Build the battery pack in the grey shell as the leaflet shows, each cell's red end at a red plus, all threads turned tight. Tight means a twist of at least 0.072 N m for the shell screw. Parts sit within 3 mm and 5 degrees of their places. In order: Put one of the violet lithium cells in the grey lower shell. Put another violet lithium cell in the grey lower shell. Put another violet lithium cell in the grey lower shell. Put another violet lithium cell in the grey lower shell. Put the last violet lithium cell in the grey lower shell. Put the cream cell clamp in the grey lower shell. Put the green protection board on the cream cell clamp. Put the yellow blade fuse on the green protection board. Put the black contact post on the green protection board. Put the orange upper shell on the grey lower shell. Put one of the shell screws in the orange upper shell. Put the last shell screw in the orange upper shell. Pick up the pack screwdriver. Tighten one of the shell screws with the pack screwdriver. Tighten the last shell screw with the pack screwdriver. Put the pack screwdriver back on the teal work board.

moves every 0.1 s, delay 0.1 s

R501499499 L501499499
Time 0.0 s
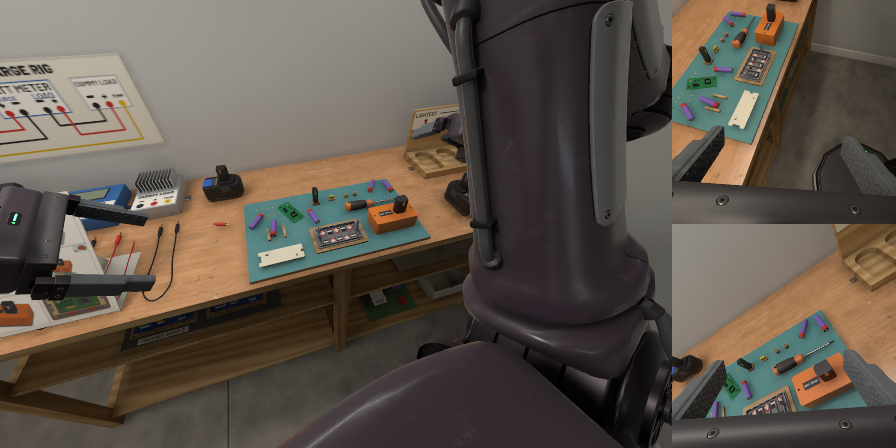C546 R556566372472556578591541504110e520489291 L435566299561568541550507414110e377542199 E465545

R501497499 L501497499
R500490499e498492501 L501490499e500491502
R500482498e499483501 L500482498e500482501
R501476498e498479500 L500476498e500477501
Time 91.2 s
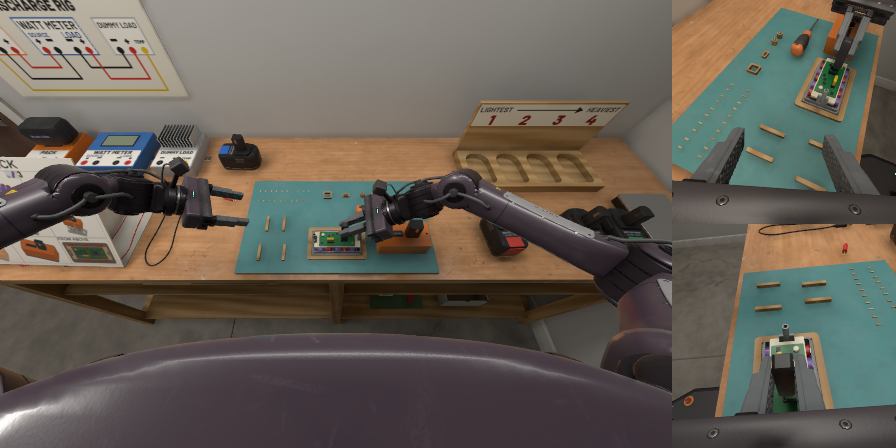C558 R503636327418558500500500600017e610581272 L444622333574561527534500406073e370551245 E500558

hold
hold
hold
R501503500
R501506500
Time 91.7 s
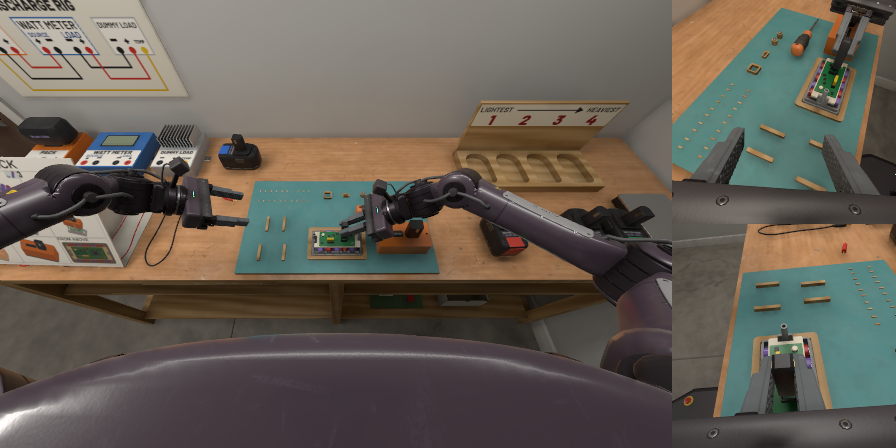C559 R503637327418557500500500600017e610581272 L444622333574561527534500406073e370551245 E500558

R501507500
R501506499
R501507499
R501509499500500499500
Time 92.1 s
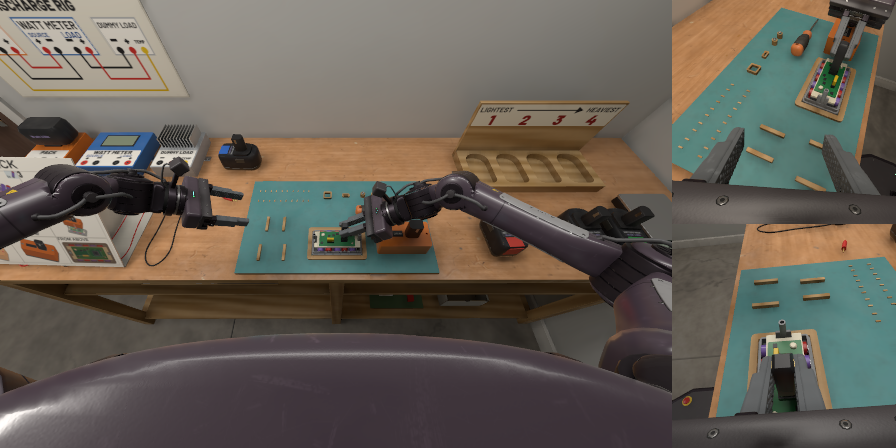C558 R503639328418557500500500600017e609582272 L444622333574561527534500406073e370551245 E500558

R501510499
R501512499500500498500
R501512499
hold
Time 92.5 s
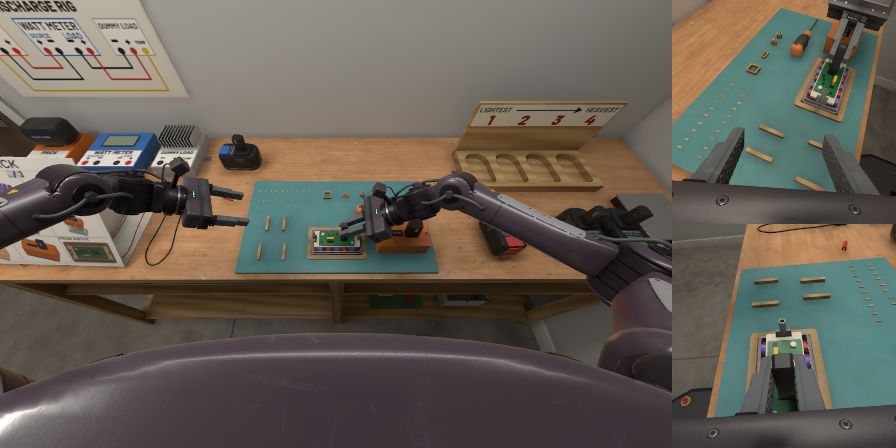C558 R503640329418557500499499600017e609583274 L444622334574561527534500406073e370552246 E500558

hold
R501513499
R501515499499501497500
R502515498
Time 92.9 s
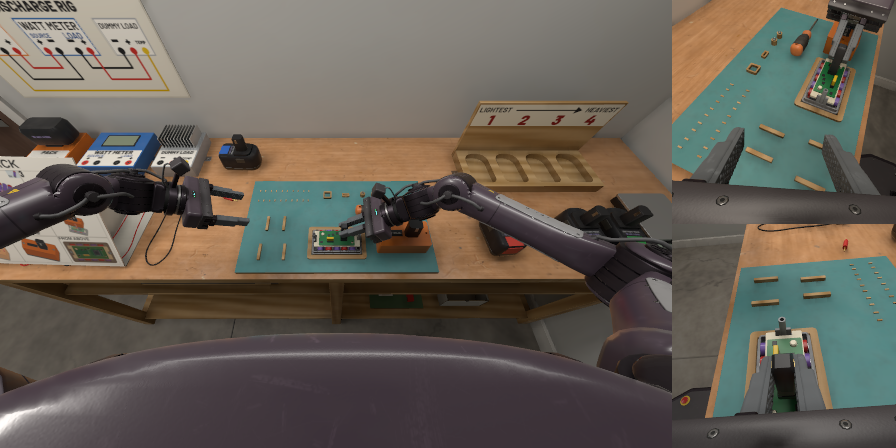C558 R503640329418557500499499600017e608583274 L444622334574561527534500406073e370552246 E500558

R502517498500501496500
hold
hold
R502514498499500497500
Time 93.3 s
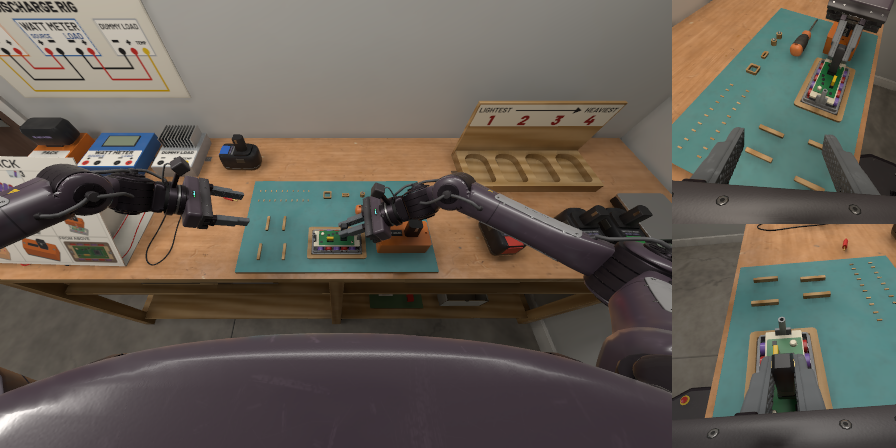C558 R503641329418557500499499600017e608583275 L444622334574561527534500406073e370552247 E500558

R502510498
R502507498500501498500
R502503498500501499500
R502500498
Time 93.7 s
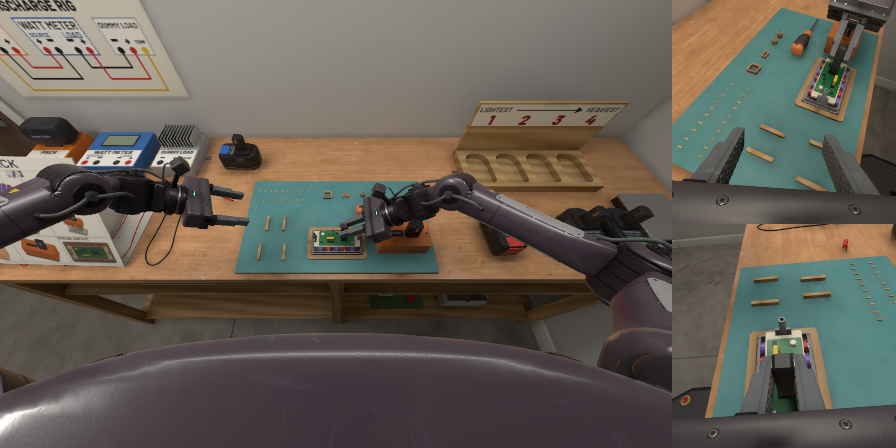C558 R503640328418557500499499600017e609583273 L444622334574561527534500406073e370552246 E500558

R501497498500500500500
R501496498
hold
hold
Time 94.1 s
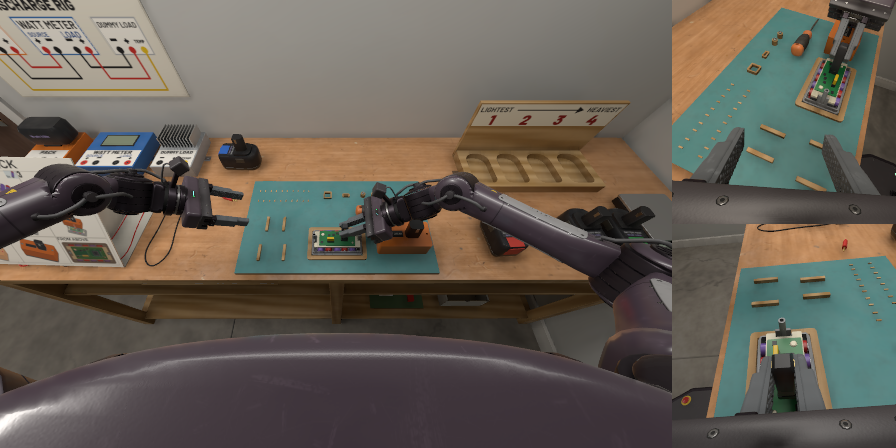C559 R503639328418557500499499600017e609582272 L444622333574561527534500406073e370551245 E500558

hold
hold
R500501499
R500502499500500500510
hold
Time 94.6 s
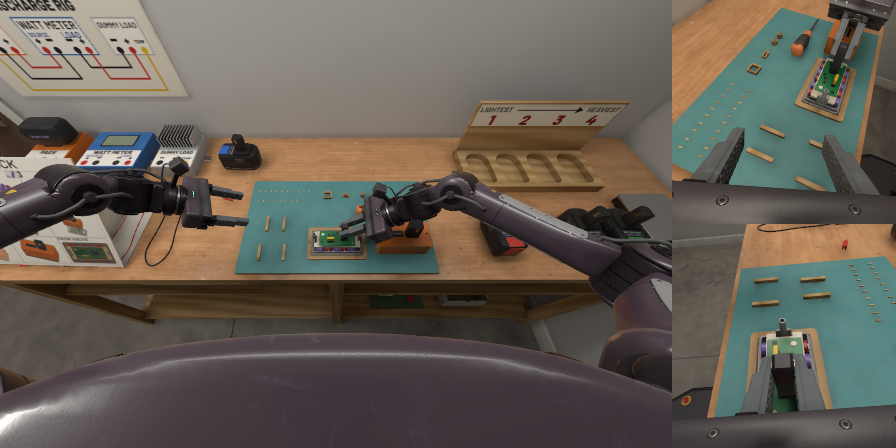C559 R503640328418557500499499600017e609582272 L444622333574561527534500406073e370551245 E500558

hold
hold
hold
hold
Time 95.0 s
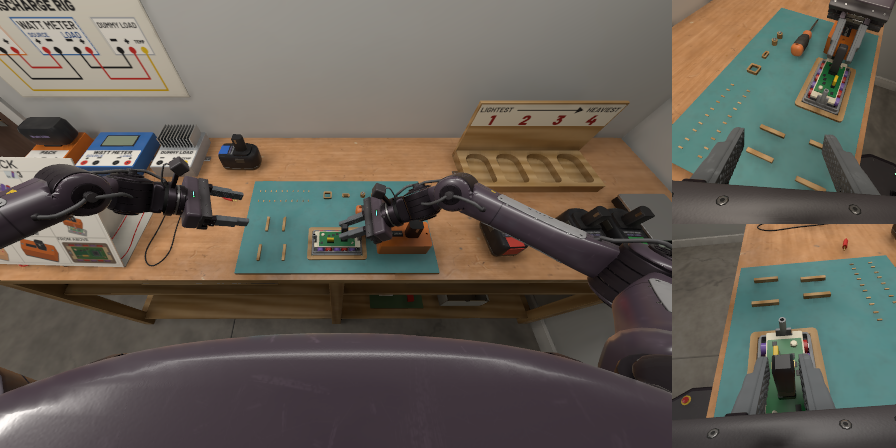C559 R503640328418557500499499600027e609582272 L444622333574561527534500406073e370551245 E500558

R501491499
R502482499
R504476499
R510476499500500500519
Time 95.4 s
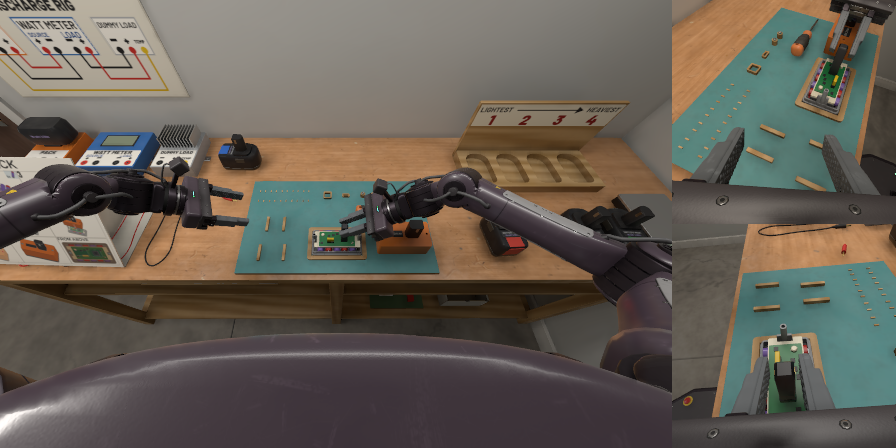C559 R504634328418557500500499600027e611580272 L444622333574561527534500406073e370551245 E500558

R527483500500500499500
R544490501
R552495500500500499500
R554497500500500499500
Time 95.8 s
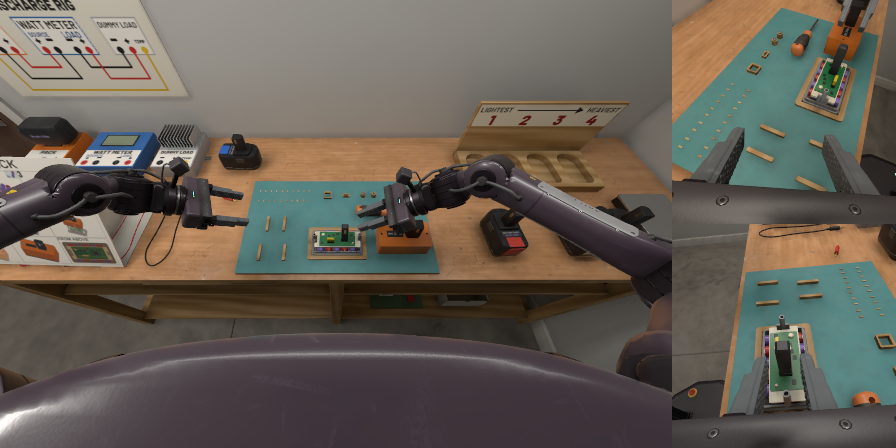C559 R520629328419559500500500600044e618573266 L444622333574561527534500406073e370551245 E500558

R555498501500500499500
R554498501500500498500
R551500501
R545502500500499499500
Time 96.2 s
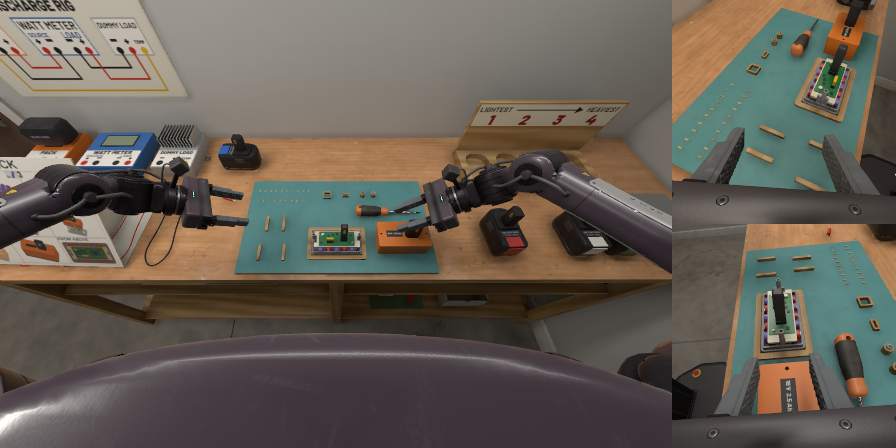C558 R543628329420560501500499600046e624566259 L444622333574561527534500406073e369551245 E500558

R530506500500499499500
R515509500500500499500
R505507499
R501502498
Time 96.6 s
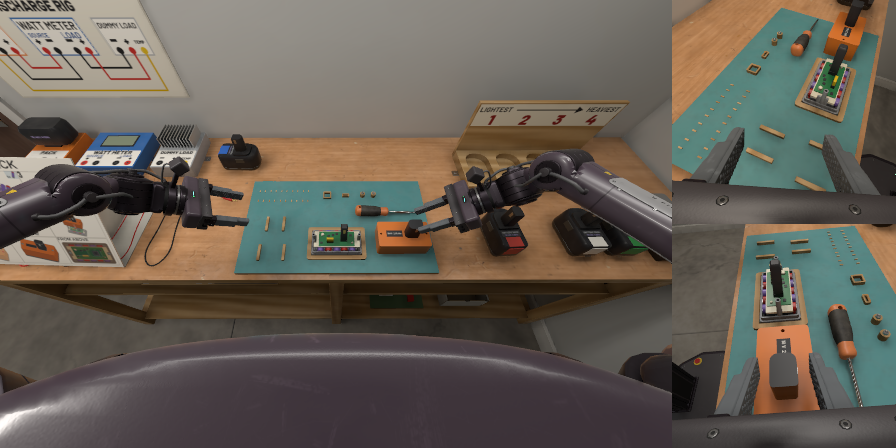C559 R552631329421561500500500600046e624565258 L444622333574562527534500406073e369551245 E500558

hold
hold
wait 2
R499499499
hold
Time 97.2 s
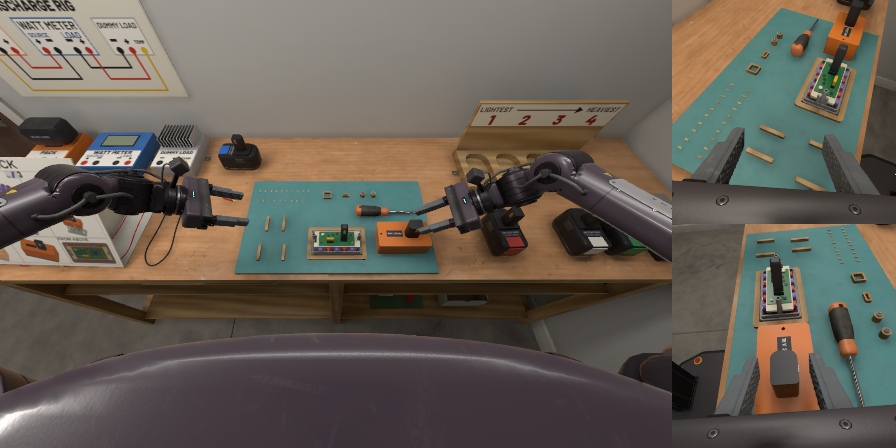C558 R552631329421561500500500600046e624565258 L444622333574561527534500406073e369551245 E500558

R499499499
hold
hold
hold
R498506499
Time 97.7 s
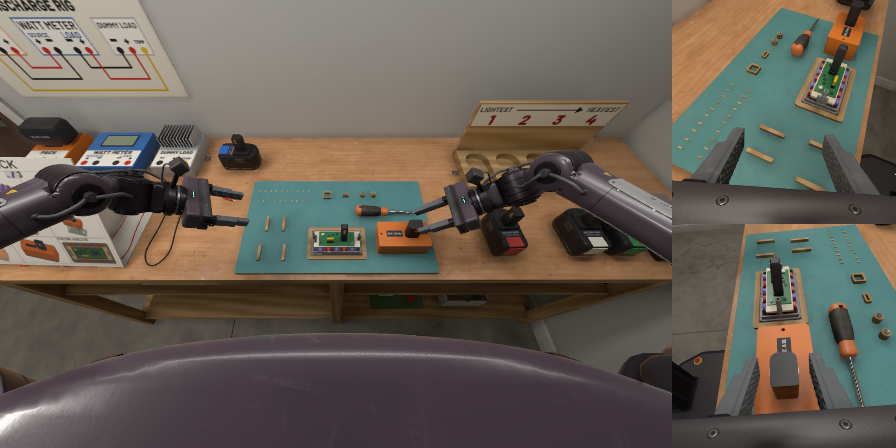C558 R552631329421561500500500600046e624565258 L444622333574561527534500406073e369551245 E500558

R495512499
R494515498499500499500
R495515498
R497513498
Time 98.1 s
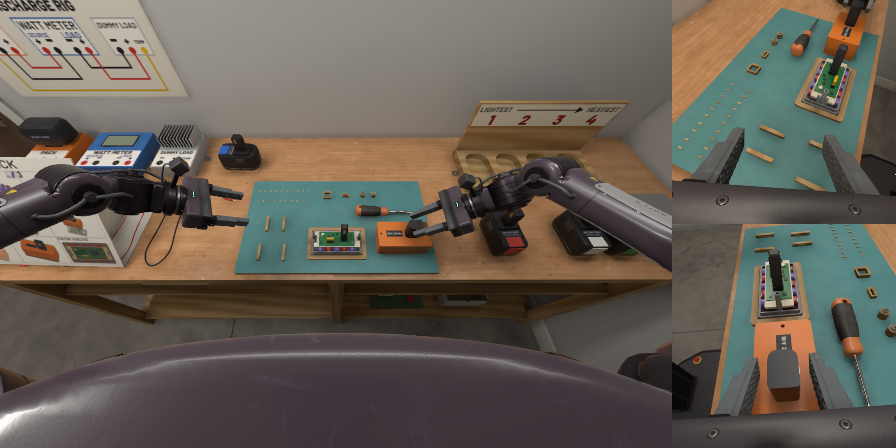C559 R549637329421562499500501600046e623567259 L444622333574562527534500406073e369551245 E500558

R499510498
R500505499
hold
hold
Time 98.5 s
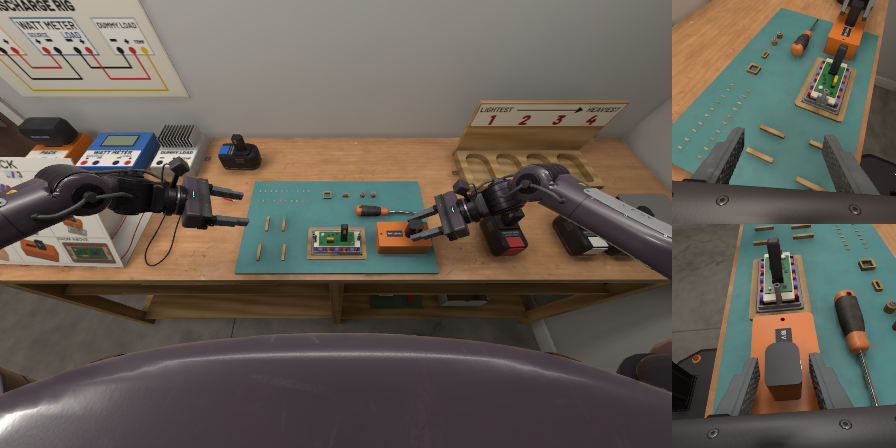C558 R549640329421562499500501600046e622569260 L444622333574561527534500406073e369551245 E500558

R500499499500500500477
hold
hold
hold
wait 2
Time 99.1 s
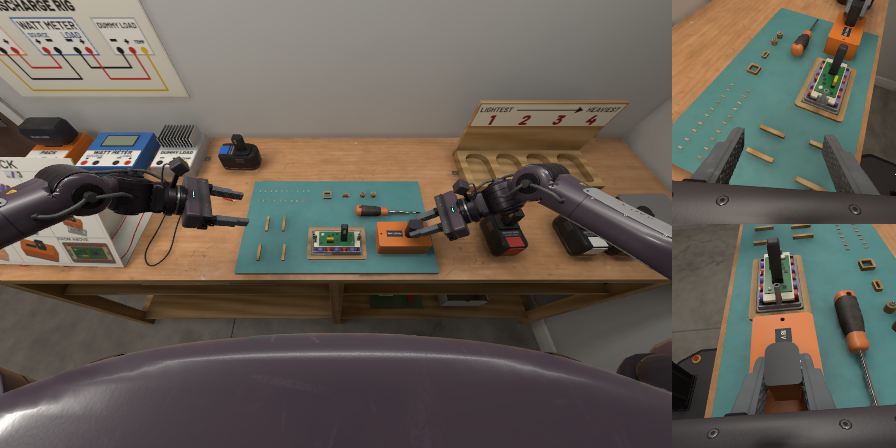C559 R549640329421562500500500600028e622569260 L444622333574561527534500406073e369551245 E500558

R500499499501500500493
R500499499500500500504
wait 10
R500491499
R500480499
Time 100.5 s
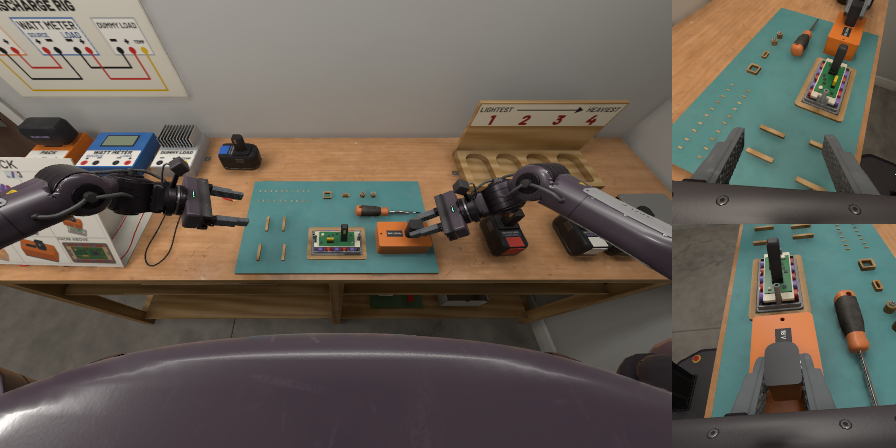C559 R549640329421562499500501600028e623568260 L444622333574561527534500406073e369551245 E500558

R500467499
R498458498
R488455498
R475458498
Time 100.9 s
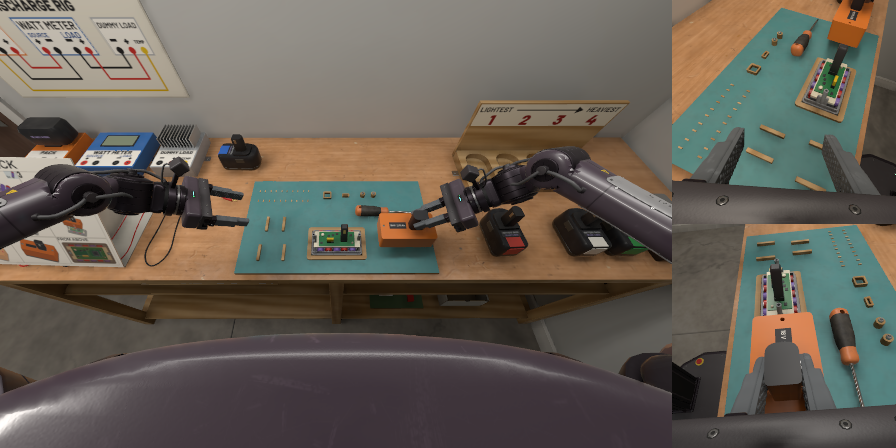C559 R548625329422562500500501600028e625563258 L444622333574561527534500406073e369551245 E500558

R462468498
R453479498
R448488498
R448493497
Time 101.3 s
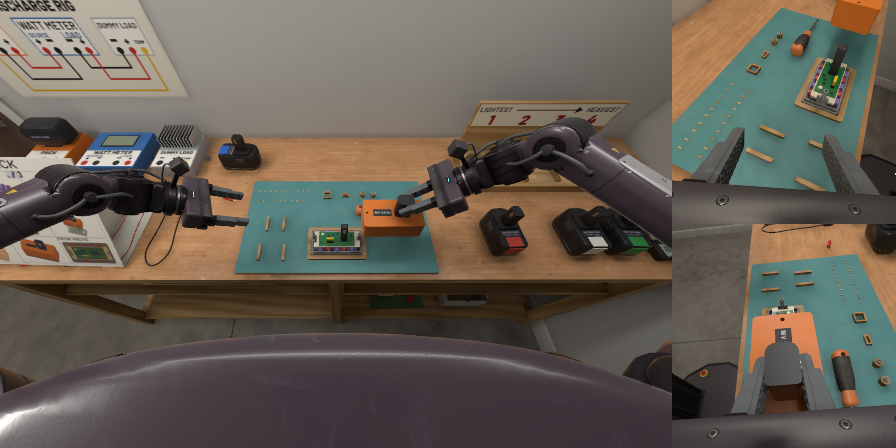C558 R531612329422562499500501600028e621566264 L444622333574561527534500406073e369551245 E500558

R448495497
R450497497
R459505497
R472514498
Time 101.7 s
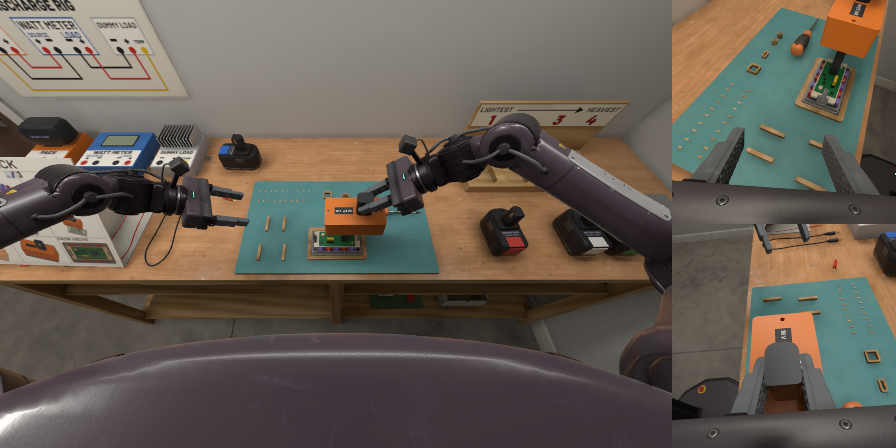C559 R508611328421562499499501600028e613572274 L444622333574561527534500406073e370551245 E500558

R486523498
R497528498
R502525498
R502519499
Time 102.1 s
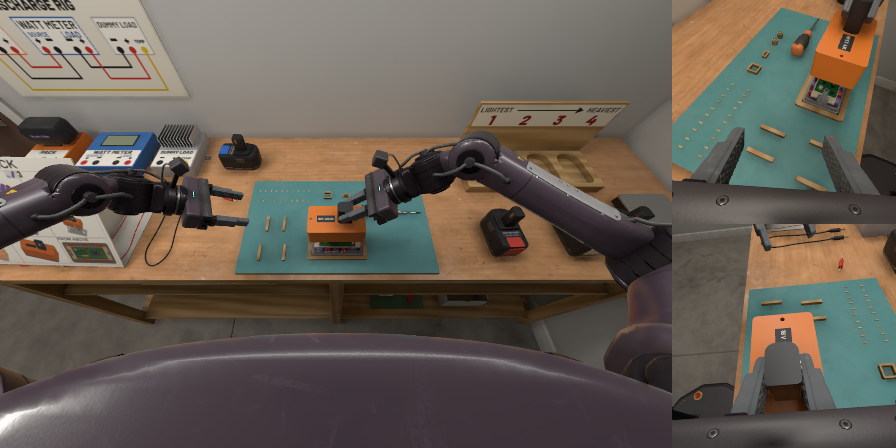C559 R503622328421562499500501600028e611576275 L444622333574561527534500406073e370551245 E500558

R501510499
hold
hold
hold
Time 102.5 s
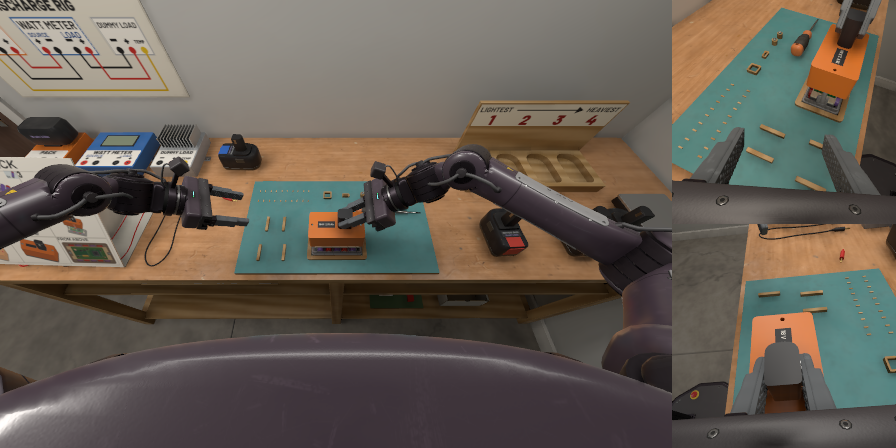C559 R503626328421562499500501600028e610577275 L444622333574561527534500406073e370551245 E500558

hold
hold
R502499499
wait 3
R501505498
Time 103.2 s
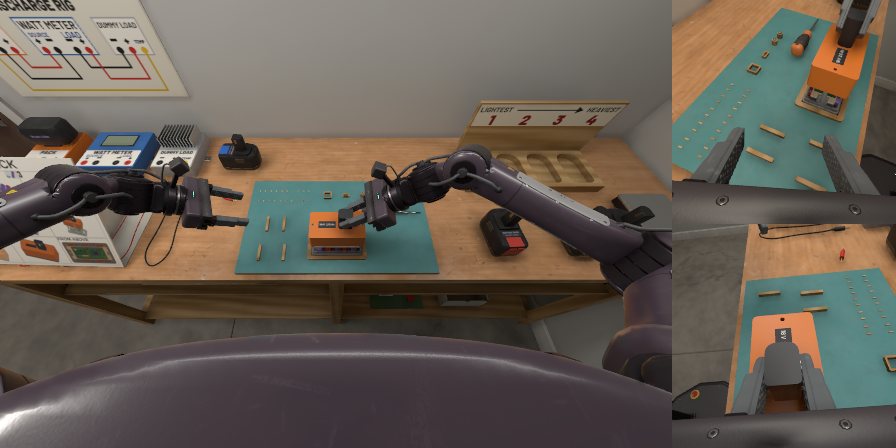C559 R503626328421562499500501600028e611577274 L444622333574561527534500406073e370551245 E500558

R501510498
R500513498
R500513499
R501512500
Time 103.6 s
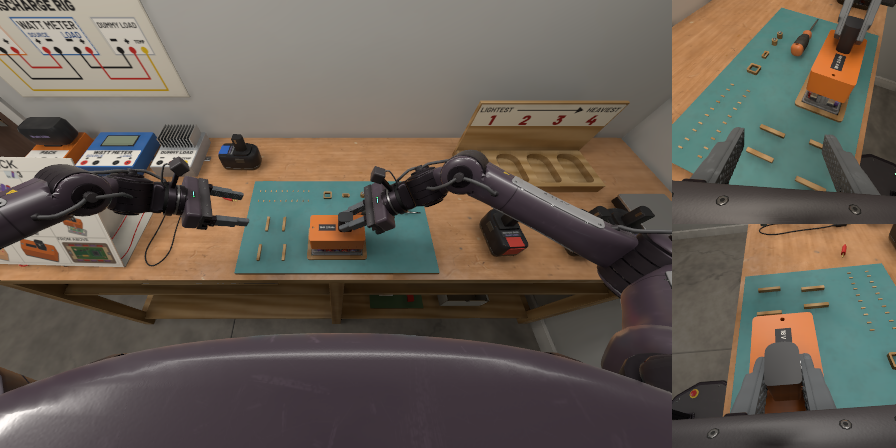C559 R503631327421562499499501600028e610579274 L444622333574561527534500406073e370551245 E500558

R501511499
R501509498
R501506499
R501505499
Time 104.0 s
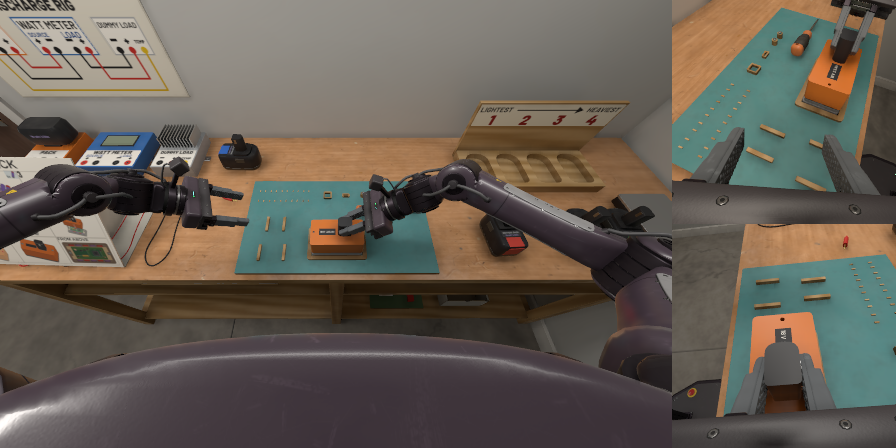C559 R503635327421562499500501600028e609580274 L444622333574561527534500406073e370551245 E500558

R500505499
R500504499
R501503499
R502502499
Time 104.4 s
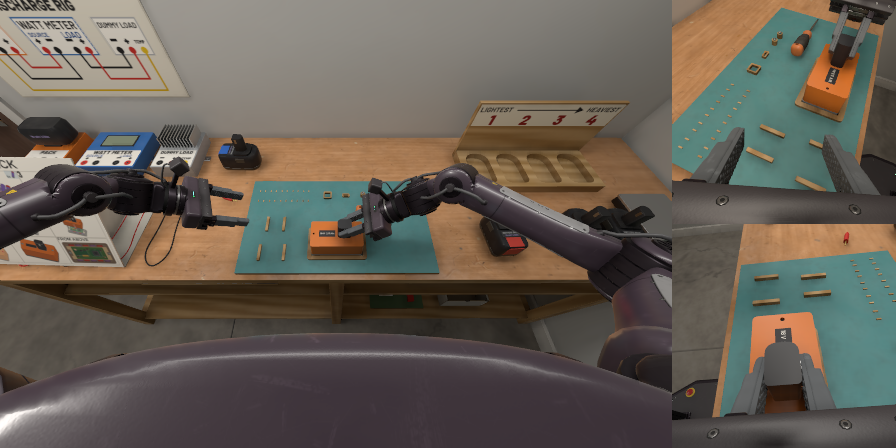C559 R503638327421562499500501600028e609581274 L444622333574561527534500406073e370551245 E500558

hold
hold
R501500499500500500510
R501500499500500500509
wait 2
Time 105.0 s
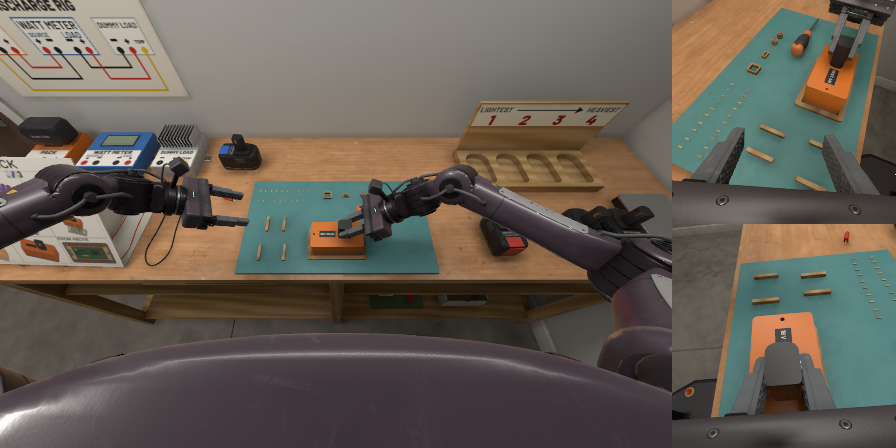C558 R503638328421562499499500600028e609581274 L444622333574561527534500406073e370551245 E500558

hold
hold
hold
hold
R501491499
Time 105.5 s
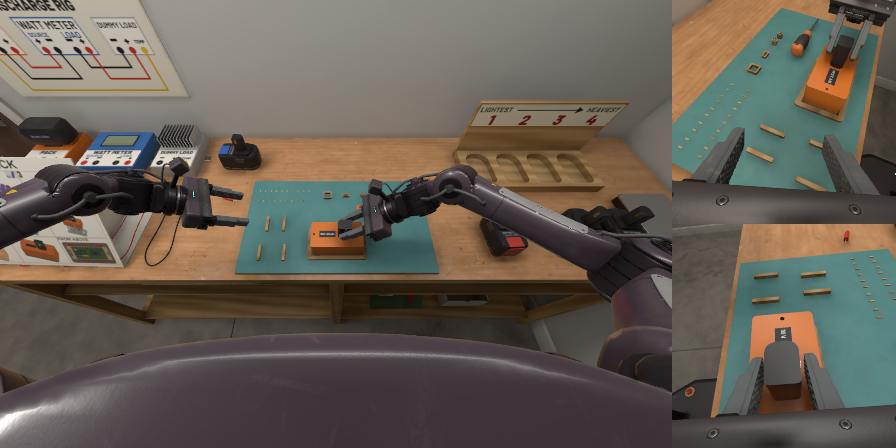C559 R503638328421562499499500600037e609581274 L444622333574561527534500406073e370551245 E500558

R501483499
R501475499
R501470501500501501477
R507470513500505501500
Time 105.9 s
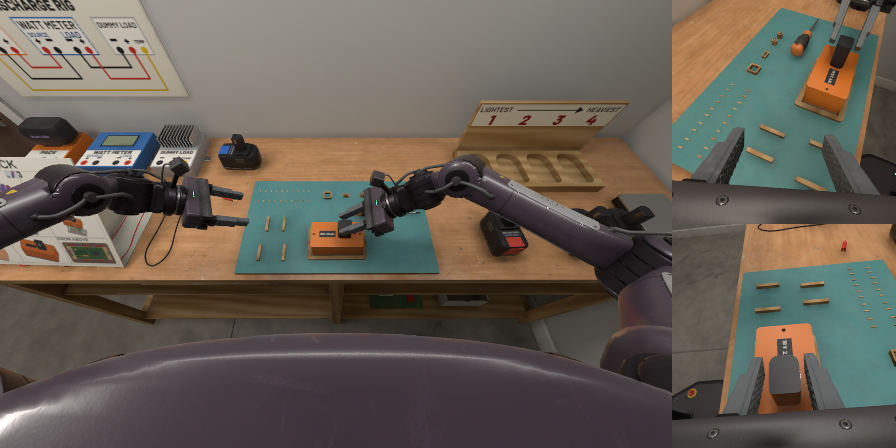C559 R503628328421562500500500600037e610578274 L444622333574561527534500406073e370551245 E500558

R514474528501510501500
R518483539501514502500
R521492546500516502500
R524497549500517502500
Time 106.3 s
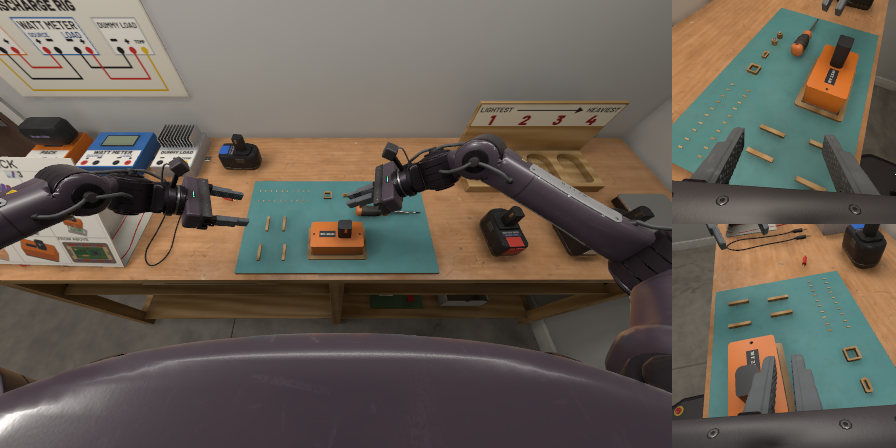C558 R510621344421560515519500598014e612576274 L444622333574561527534500406073e370551245 E500558

R523501548501518502500
R523507546501517502500
R521515543501516501500
R516528533501512501500
